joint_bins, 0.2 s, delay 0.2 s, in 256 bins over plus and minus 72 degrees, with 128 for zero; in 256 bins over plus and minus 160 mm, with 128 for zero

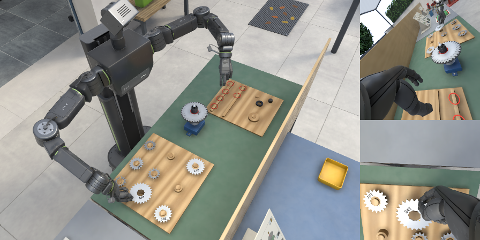R joints 98 77 -116 86 -62 57 -61, 518 -397 75, 46 77 -44, -23 -37 -90, 0, tips 17 55 93, 17 61 106, 3 63 105, -8 27 57, -17 28 51. L joints 108 82 -98 115 107 -62 -17, 454 296 212, 0 0 -100, -66 75 0, 49, tips 13 -8 104, 20 -70 106, 5 -70 105, -9 -33 56, -18 -33 50. Torso joints 718. Base. Camera 1067 -626 1259, -45 44 -78, 74 67 -4

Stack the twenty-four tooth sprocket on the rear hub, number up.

129 128 129 133 126 129 131 0 128 128 128 128 128 128 128 128 128 128 128 128 128 128 128 128 128 128 128 128 128 128 157 128 128 128 128 128 128 128 128 128 128 128 128 128 128 128 128 128 128 128
